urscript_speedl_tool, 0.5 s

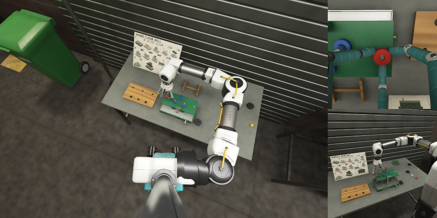R 18 985 484, 0 100 0, -62 0 79, 28, tips 0 -21 199, 18 9 199, -17 11 199. Base. Camera 1154, 0 93 36, 100 0 0

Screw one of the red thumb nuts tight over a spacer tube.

speedl(in_tool([0.001, 0.001, 0.001, 0.00, 0.00, 2.07]), a=5)
rq_move(240)
set_thumb([0.000, 0.017, -0.006])
set_index([-0.024, -0.013, -0.009])
set_middle([0.022, -0.018, -0.010])
set_base([0.000, 0.000, 0.000])
